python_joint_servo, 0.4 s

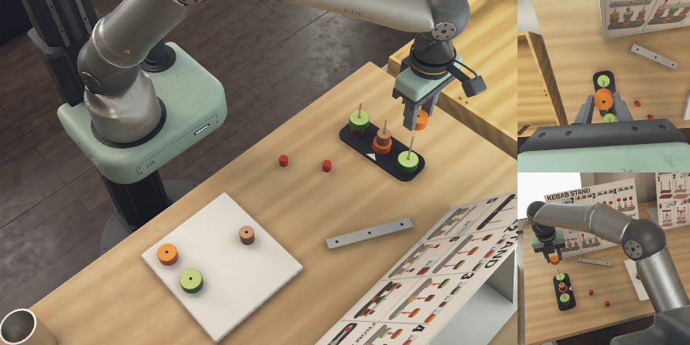R joints -18 36 26 75 -15 73 44, 533 334 974, 0 0 -100, 0 -100 0, 35. Torso joints 428. Camera 905 -278 1781, -48 33 -81, 65 76 -7
arm.servo_j([-0.321, 0.621, 0.446, 1.304, -0.268, 1.273, 0.771])
arm.gripper.move(0.035)
torso.move(0.428)

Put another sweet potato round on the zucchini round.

arm.servo_j([-0.326, 0.658, 0.428, 1.380, -0.282, 1.163, 0.785])
arm.gripper.move(0.032)
